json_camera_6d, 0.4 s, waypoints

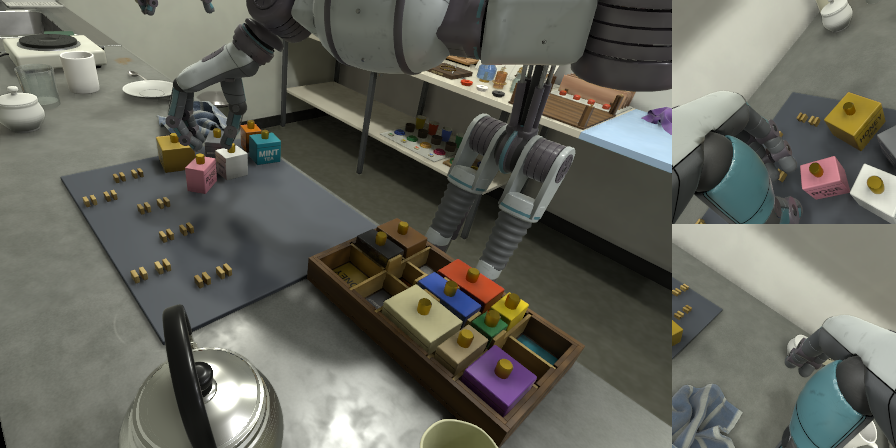R -358 -499 974, -10 82 57, -76 30 -57, 119, tips 21 -14 152, 30 130 154, 6 130 155. L -216 -149 739, -11 82 57, 99 2 16, 28, tips 21 -34 153, 34 -82 155, 9 -82 154. Base. Camera 1339, 10 -82 -56
{"right": {"position": [-0.358, -0.499, 0.974], "rotation": [0.641, 0.489, -0.592, -0.761, 0.303, -0.573], "gripper": 0.119, "thumb": [0.021, -0.014, 0.152], "index": [0.030, 0.130, 0.154], "middle": [0.006, 0.130, 0.155]}, "left": {"position": [-0.216, -0.149, 0.739], "rotation": [-0.116, -0.577, 0.809, 0.987, 0.022, 0.157], "gripper": 0.028, "thumb": [0.021, -0.034, 0.153], "index": [0.034, -0.082, 0.155], "middle": [0.009, -0.082, 0.154]}, "base": [0.000, 0.000, 0.000]}

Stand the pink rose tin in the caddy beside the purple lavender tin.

{"right": {"position": [-0.358, -0.499, 0.974], "rotation": [0.641, 0.487, -0.593, -0.761, 0.302, -0.575], "gripper": 0.119, "thumb": [0.021, -0.014, 0.152], "index": [0.030, 0.130, 0.154], "middle": [0.006, 0.130, 0.155]}, "left": {"position": [-0.247, -0.153, 0.772], "rotation": [-0.170, -0.567, 0.806, 0.979, -0.003, 0.205], "gripper": 0.028, "thumb": [0.021, -0.034, 0.153], "index": [0.034, -0.082, 0.155], "middle": [0.009, -0.082, 0.154]}, "base": [0.000, 0.000, 0.000]}
